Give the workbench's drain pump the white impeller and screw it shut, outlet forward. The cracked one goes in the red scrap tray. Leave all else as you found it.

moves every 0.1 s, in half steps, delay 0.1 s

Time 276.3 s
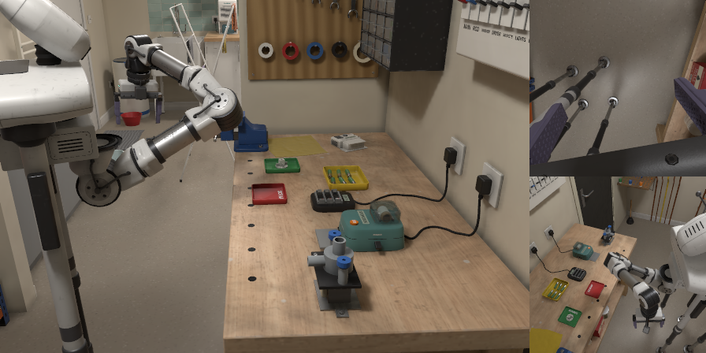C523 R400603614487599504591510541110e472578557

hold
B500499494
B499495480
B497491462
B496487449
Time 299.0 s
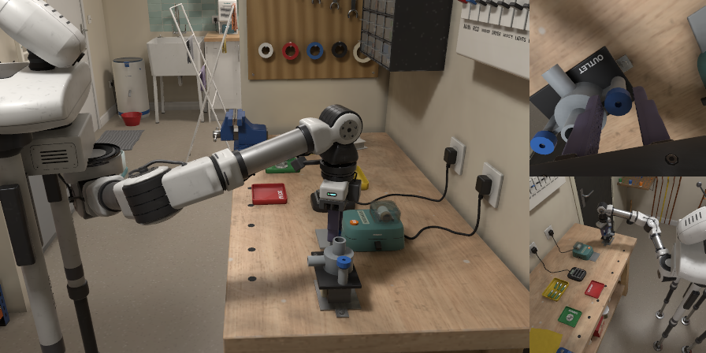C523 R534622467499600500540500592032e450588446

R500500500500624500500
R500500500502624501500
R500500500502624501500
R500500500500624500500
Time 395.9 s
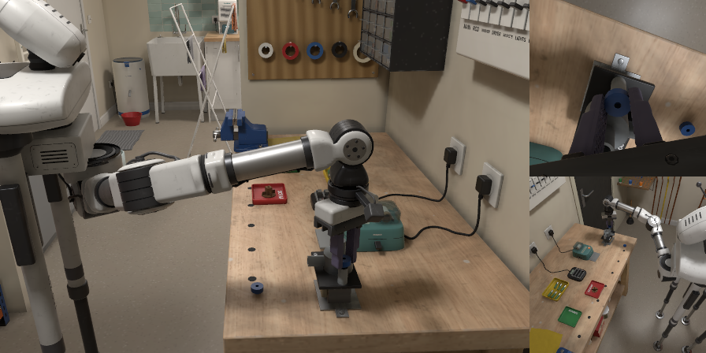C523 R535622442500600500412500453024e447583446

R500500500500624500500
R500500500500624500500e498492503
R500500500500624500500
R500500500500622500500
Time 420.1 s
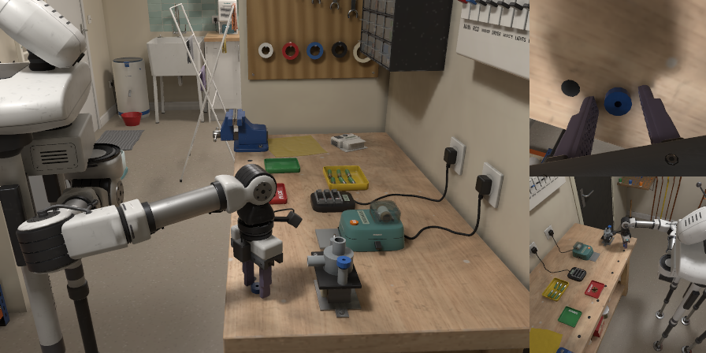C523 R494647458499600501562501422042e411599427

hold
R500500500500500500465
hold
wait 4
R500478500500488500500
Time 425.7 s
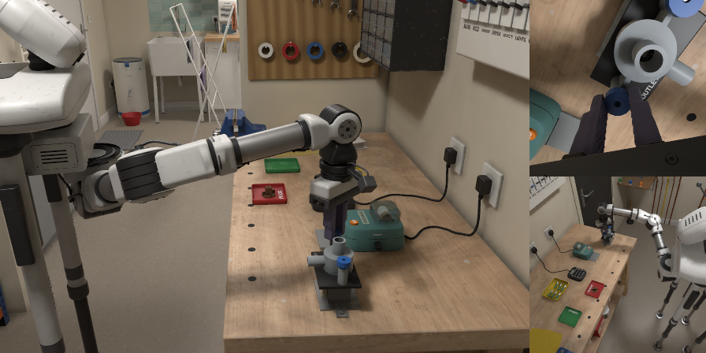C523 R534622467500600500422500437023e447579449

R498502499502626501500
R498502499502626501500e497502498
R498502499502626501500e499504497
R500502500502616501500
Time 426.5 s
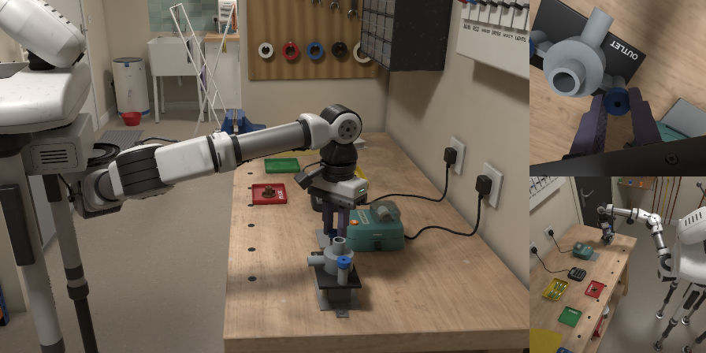C523 R534622467500600500428500570023e447577449

R498502499502500501510
R498502499502500501509
hold
R500502500
R500500500500492500500
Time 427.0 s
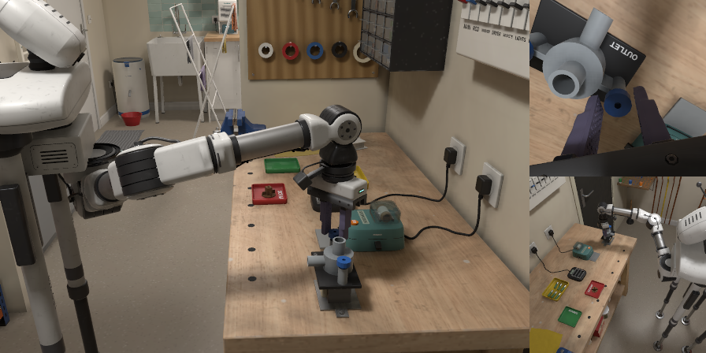C523 R534622467500600500429500570033e447578449

R500500500500450500500
R500500500500404500500
R500500500500382500500
R500500500500378500500
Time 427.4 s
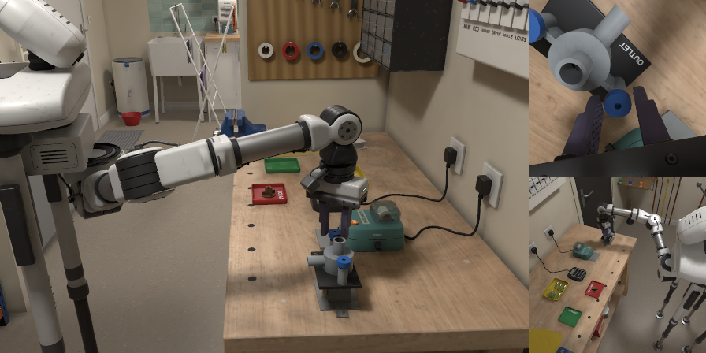C523 R534622467499600500409499541032e447580448

R500500500498376499500
R500500500498376499500
R500500500500376500500
R500500500500376500500
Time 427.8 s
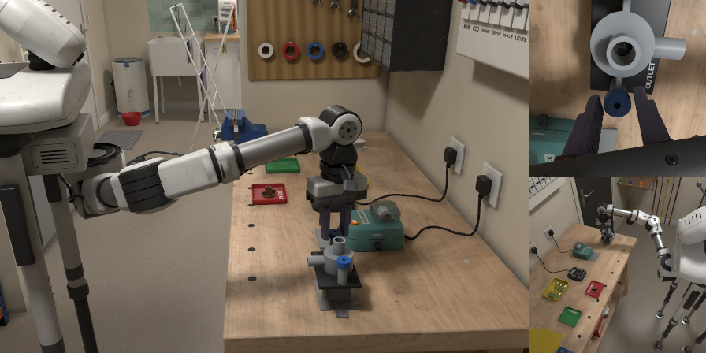C523 R534622467500600500411500455032e449584447

R500500500500376500500
R500500500498376499500
R500500500498376499500
R500500500500378500500
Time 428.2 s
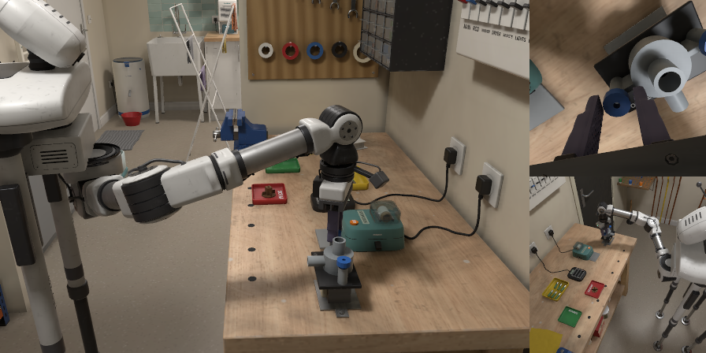C523 R534622467499600500480500402032e450587446

R500500500500378500500
R500500500500376500500e500500500
R500500500500376500500
R500498500500376500500
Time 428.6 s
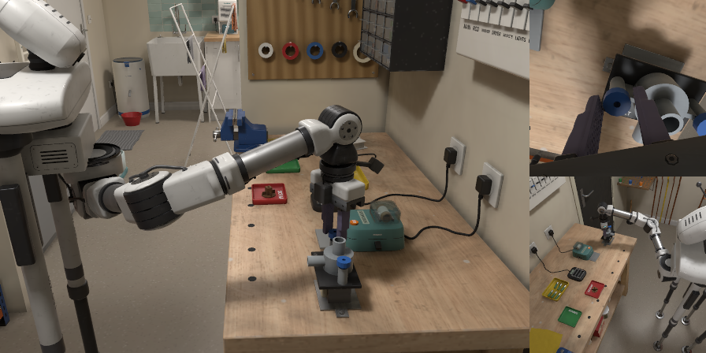C523 R534622467499600500564501423032e450590446

R500500500500376500500e500500500
R500500500500376500500e495488501
R500500500498376499500
R500500500498376499500
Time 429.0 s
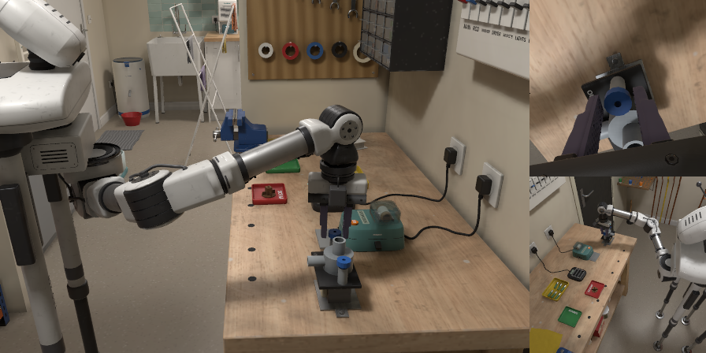C523 R534622467499600501600501502032e450589446

R500500500500378500500e500502500
R500500500500378500500e495488501
R500498500500376500500
R500500500500384500486
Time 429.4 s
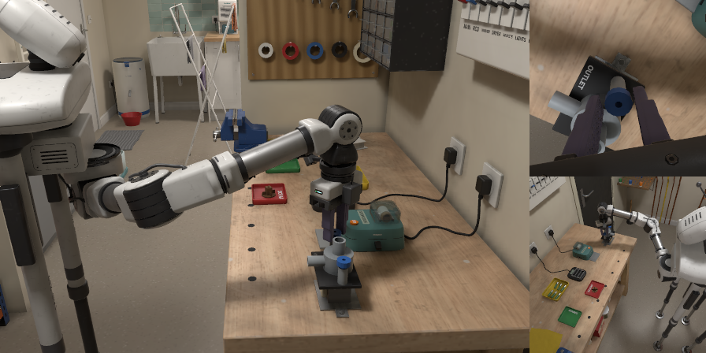C523 R534622467500600500561500579032e450589446

R500502500500426500500
R500500500500472500500
hold
R499498497500508500500
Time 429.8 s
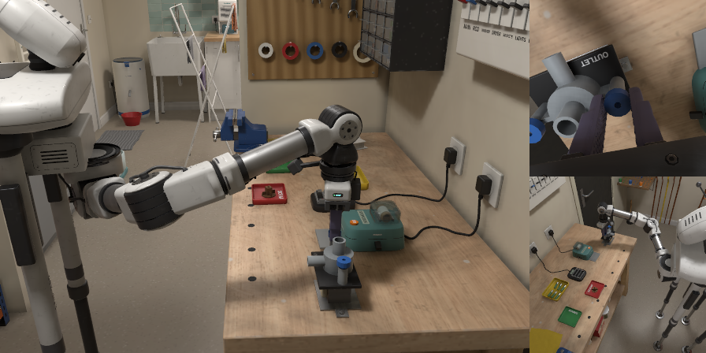C523 R534622467499600501510499599024e451590446

R499498497500550500500
R499498497500596500490
R499500497500620500500
R499500497500626500500
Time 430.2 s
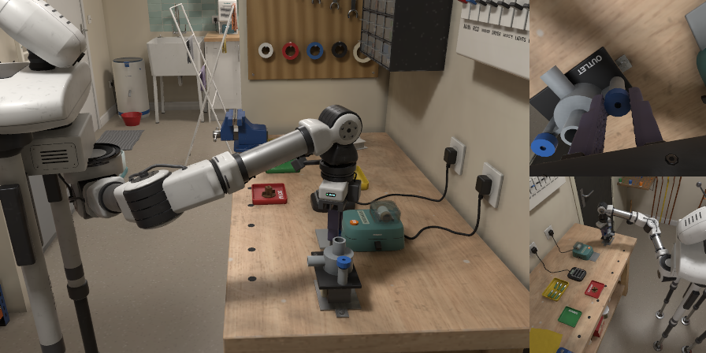C523 R534622467500600501542500591024e450589446

R499498497502626501500
R499498497502626501500
R499498497500626500500
R499500497500626500500
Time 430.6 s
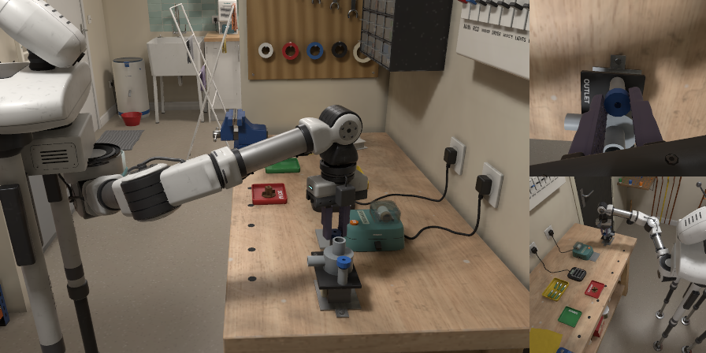C523 R534622467499600501597500524024e449586447

R499500497500626500500
R499500497499626502500
R499500497502626501500e492472509
R499500497502626501500
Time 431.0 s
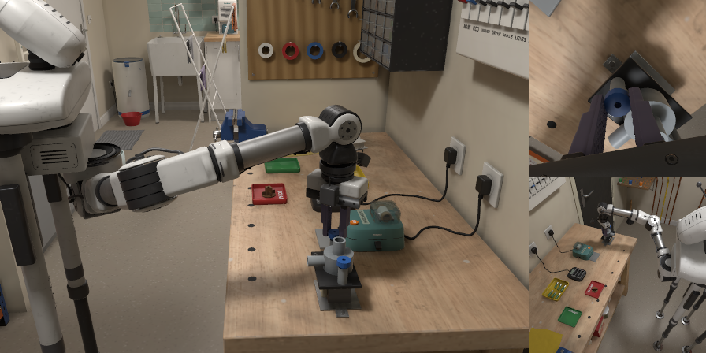C523 R534622467500600500579500439024e448582448

R499498497502626501500e498492503
R498498499502626501500
R498500499502624501500e504506498
R498500499502624501500e504506498
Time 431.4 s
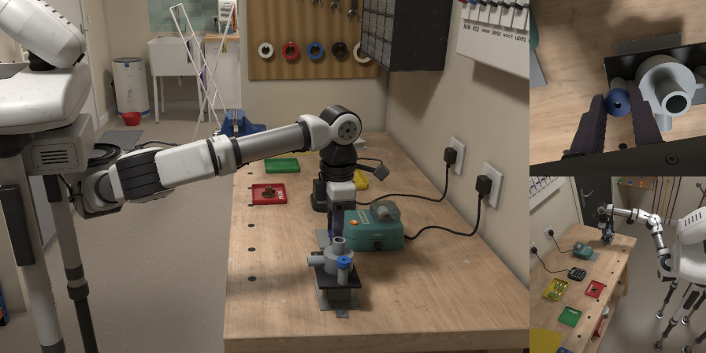C523 R534622467500600500501500400024e447578449

R498500499502626501500
R498500499502624501500e501502498
R498500499500624500500
R498498499500624500500e501504498
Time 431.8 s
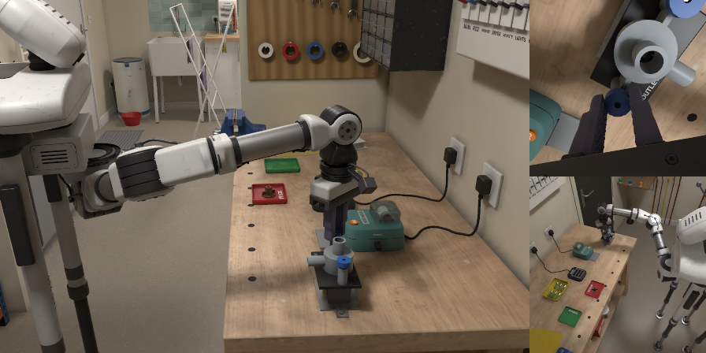C523 R534622467500600500422500437024e447579449

R498498499502624501500e501506498
R498500499502624501500
R498500499500624500500e500498500
R498500499500616500510
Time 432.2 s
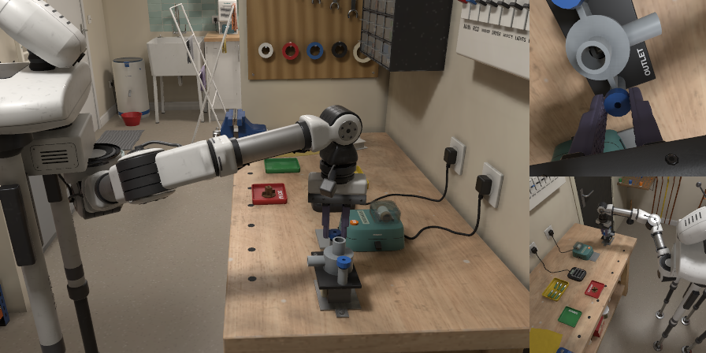C523 R534622467500600501402499522024e447579449

R498498499500574500508e500500500
R498498499500530500500
hold
hold
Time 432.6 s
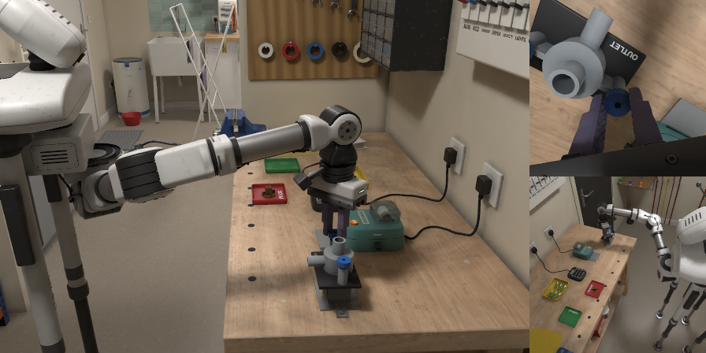C523 R534622467500600500429500570028e447579449

hold
R502502501
hold
hold
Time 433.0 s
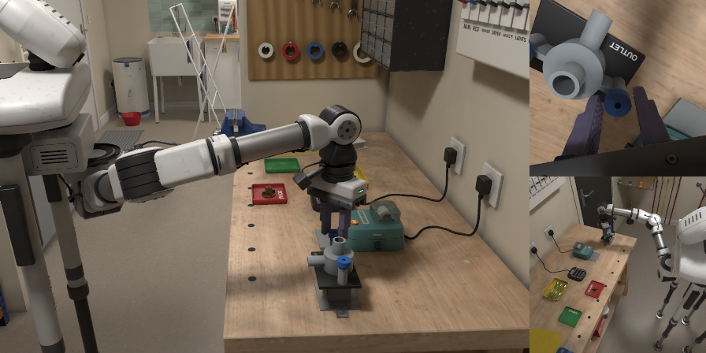C523 R534622467500600500429500570032e447579449

hold
R500500500500450500500
R500500500500400500500
R500500500500378500500
R501500498498376499500
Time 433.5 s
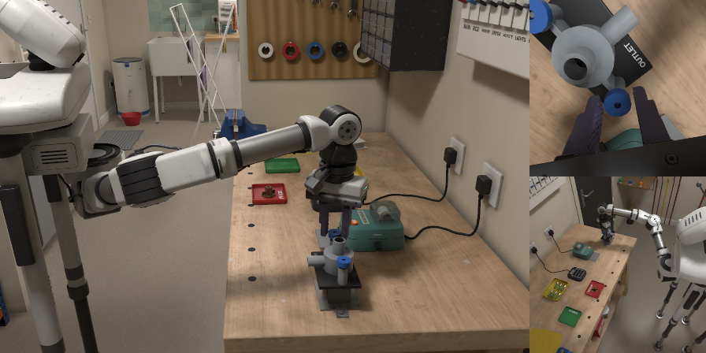C523 R534622467500600501405499531032e447581448

R500500500498376499500
R500500500500376500500
R500500500500376500500
R500500500498376499500
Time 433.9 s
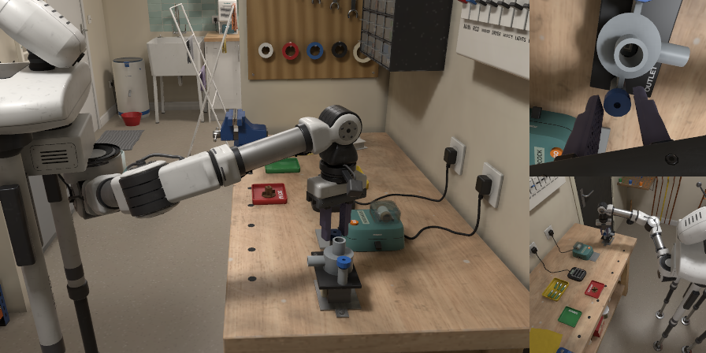C523 R534622467500600501416500445032e449585447

R500500500498376499500
R500500500500378500500
R500500500500378500500
R500500500498376499500
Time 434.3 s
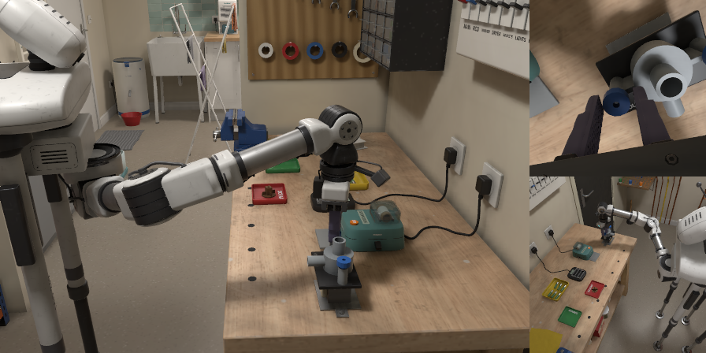C523 R534622466499600501490501400032e450588446

R500500500498376499500e500498500
R500500500500376500500
R500500500500376500500
R500500500500376500500
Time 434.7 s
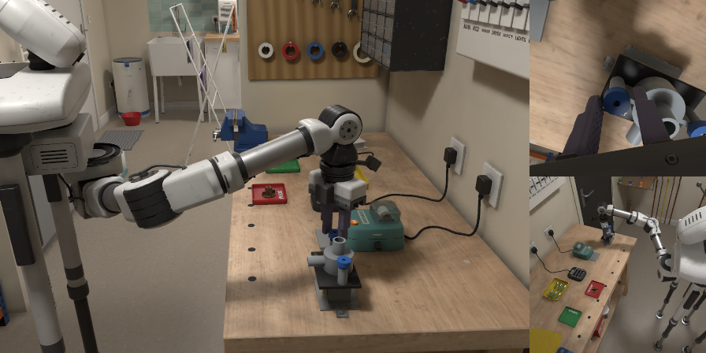C523 R534622467499600501572501431032e450589446

R502500501498376499500e496488502
R502500501498376499500
R500500500500378500500
R500502500500378500500
